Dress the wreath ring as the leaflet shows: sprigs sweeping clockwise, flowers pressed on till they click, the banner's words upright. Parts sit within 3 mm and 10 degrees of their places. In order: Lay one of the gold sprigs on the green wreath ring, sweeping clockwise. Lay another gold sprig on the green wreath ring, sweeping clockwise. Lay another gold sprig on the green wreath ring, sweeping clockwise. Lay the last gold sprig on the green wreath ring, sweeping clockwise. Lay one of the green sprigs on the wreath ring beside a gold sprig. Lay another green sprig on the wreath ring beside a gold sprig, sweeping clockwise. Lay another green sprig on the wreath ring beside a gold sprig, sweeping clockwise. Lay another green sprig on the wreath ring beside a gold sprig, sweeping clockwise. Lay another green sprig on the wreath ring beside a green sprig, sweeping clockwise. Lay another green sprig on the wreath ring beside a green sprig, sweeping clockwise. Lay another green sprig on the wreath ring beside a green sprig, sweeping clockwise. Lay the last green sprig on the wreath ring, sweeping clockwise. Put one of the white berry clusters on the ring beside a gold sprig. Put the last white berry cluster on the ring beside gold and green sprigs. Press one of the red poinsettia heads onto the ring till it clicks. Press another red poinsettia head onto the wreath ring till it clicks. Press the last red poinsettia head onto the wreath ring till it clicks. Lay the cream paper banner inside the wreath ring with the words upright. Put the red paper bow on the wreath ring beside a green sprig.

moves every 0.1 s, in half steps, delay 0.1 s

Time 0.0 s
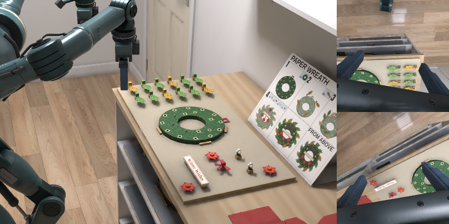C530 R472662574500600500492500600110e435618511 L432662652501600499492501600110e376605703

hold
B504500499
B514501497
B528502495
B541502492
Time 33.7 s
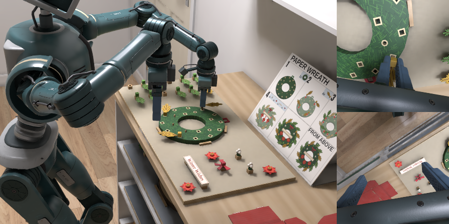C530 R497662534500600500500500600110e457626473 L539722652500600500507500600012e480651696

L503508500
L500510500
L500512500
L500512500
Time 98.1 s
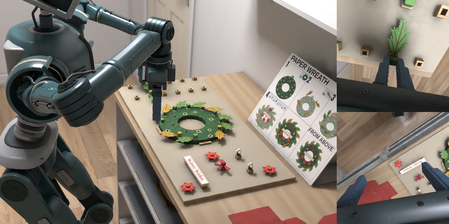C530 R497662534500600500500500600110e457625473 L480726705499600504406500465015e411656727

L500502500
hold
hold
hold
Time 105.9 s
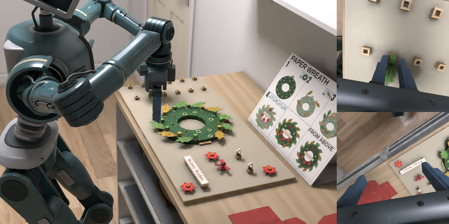C530 R497662534500600500500500600110e457625473 L489724681499600505593499536017e433653726

hold
hold
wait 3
L502502501500500500497
hold
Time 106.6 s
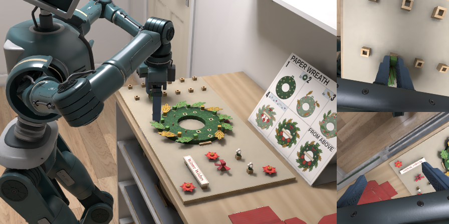C530 R497662534500600500500500600110e457625473 L489726681499600505593499536014e434653725

L500502500
hold
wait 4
L500498500
L500492500
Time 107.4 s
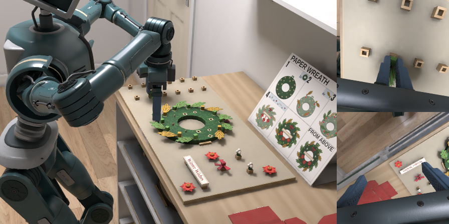C530 R497662534500600500500500600110e457625473 L489726681499600505593499536012e434653725

L500484500
L500478500
L500470500
L502464497
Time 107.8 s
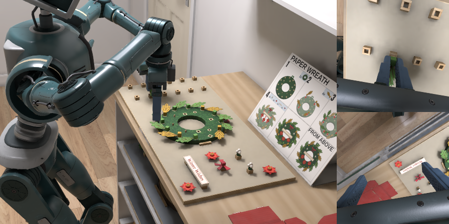C530 R497662534500600500500500600110e457625473 L489722681499600505593499536012e433653726

L512466484500506500500
L526472467499512502500
L540486445499520502500e568476482
L552498429497526500500e593476466
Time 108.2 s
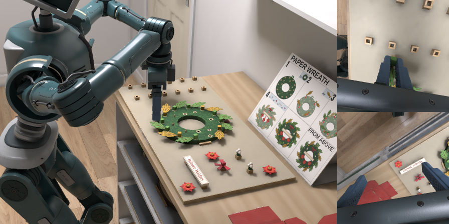C530 R497662534500600500500500600110e457625473 L493715676499600504596500530012e437651725

L560500417497530500500
L563502410497534500500
L566502409498534499500
L566500409498532499500
